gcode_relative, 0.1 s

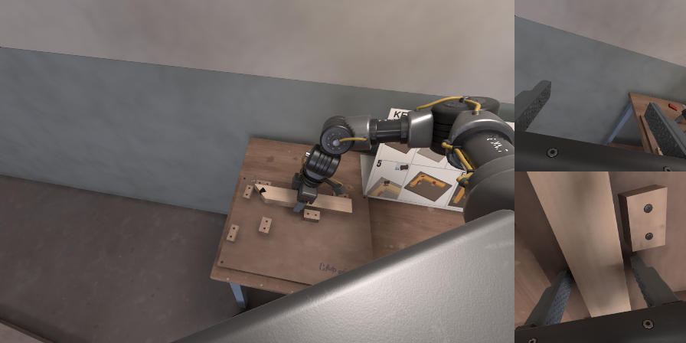R 451 -285 41, 9 14 -99, -86 50 0, 70. L 483 390 427, 77 -59 -25, -59 -80 9, 110. Base. Head -20 54. Camera 119 -24 741, 55 -20 -81, -33 -94 0

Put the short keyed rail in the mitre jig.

T1 G91 G1 X-4.1 Y-13.2 Z11.8 A-0.2 B0.1 C-1.8 S69.7
